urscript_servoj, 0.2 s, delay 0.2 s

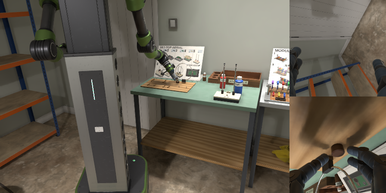R joints 18 20 53 -41 -91 -15, 516 -497 781, 22 -48 -85, 96 27 10, 33, tips 0 -25 145, 12 25 146, -12 25 147. L joints 2 -50 137 1 -67 -2, 316 222 959, 87 0 -50, -50 0 -87, 126, tips 0 75 145, 12 -74 147, -12 -74 147. Torso joints 715. Base. Camera -1282 -335 1367, 93 6 -37, 4 -100 -6
servoj([0.3194, 0.3447, 0.9207, -0.7092, -1.5952, -0.2606]) # right
rq_move(188) # right
set_thumb([0.000, -0.025, 0.145]) # right
set_index([0.012, 0.025, 0.146]) # right
set_middle([-0.012, 0.025, 0.147]) # right
servoj([0.0281, -0.8709, 2.3918, 0.0116, -1.1723, -0.0318]) # left
rq_move(0) # left
set_thumb([0.000, 0.075, 0.145]) # left
set_index([0.012, -0.074, 0.147]) # left
set_middle([-0.012, -0.074, 0.147]) # left
set_torso([0.715])
set_base([0.000, 0.000, 0.0000])

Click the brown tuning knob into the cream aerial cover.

servoj([0.3333, 0.3934, 0.8007, -0.7130, -1.5316, -0.2237]) # right
rq_move(178) # right
set_thumb([0.000, -0.028, 0.145]) # right
set_index([0.012, 0.027, 0.147]) # right
set_middle([-0.012, 0.027, 0.147]) # right
servoj([0.0269, -0.8708, 2.3917, 0.0109, -1.1723, -0.0303]) # left
set_base([0.000, 0.000, -0.0001])
